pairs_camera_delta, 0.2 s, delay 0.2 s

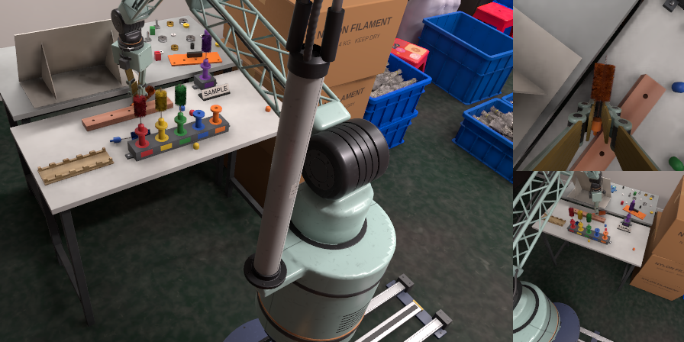R -463 -285 1846, -8 69 72, 89 37 -26, 14. Base. Camera 1858, 11 -74 -67

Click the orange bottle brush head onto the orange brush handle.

position x=+0 y=+1 z=+1 rotation rx=+0.2 ry=-0.1 rz=+0.1 grip=-1 | base forward=+0 left=+0 turn_left=+0.0
